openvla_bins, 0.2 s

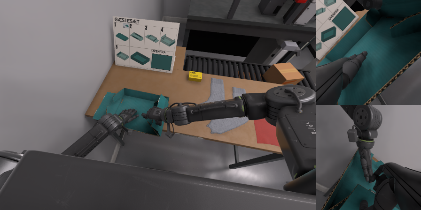R -32 80 640, -17 44 88, -89 -44 5, 28, tips 12 12 90, 13 67 91, 5 37 62, -9 34 56, -18 33 50. L -158 108 723, -3 58 81, -29 77 -56, 25, tips 47 -87 62, 22 -120 81, 4 -128 85, -15 -122 82, -34 -103 71. Base. Head 8 59. Camera 1473, 0 -52 -86

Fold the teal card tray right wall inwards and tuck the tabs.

125 131 134 122 139 121 85 128 128 128 128 128 128 128 128 128 128 128 128 128 128 128 128 128 128 128 128 128 32 128 128 128 128 128 128 128 128 128 128 128 128 128 128 128 128 128 128 128 128
